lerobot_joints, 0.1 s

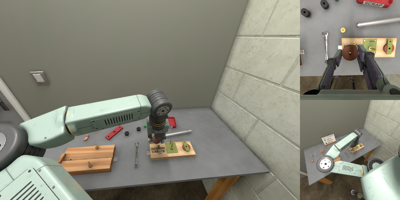R joints -68 109 70 134 76 85 -75, 600 -30 123, 24 -2 -97, 8 -100 4, 40. Torso joints 599. Base. Camera 246 1 548, 86 0 -51, 0 -100 0
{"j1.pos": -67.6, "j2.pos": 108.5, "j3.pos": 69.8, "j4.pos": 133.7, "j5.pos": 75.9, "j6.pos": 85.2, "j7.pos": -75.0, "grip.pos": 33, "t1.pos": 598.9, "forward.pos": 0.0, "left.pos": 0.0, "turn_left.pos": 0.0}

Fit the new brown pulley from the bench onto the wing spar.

{"j1.pos": -54.9, "j2.pos": 108.7, "j3.pos": 74.2, "j4.pos": 125.4, "j5.pos": 71.3, "j6.pos": 88.6, "j7.pos": -78.4, "grip.pos": 29, "t1.pos": 598.6, "forward.pos": 0.0, "left.pos": 0.0, "turn_left.pos": 0.0}
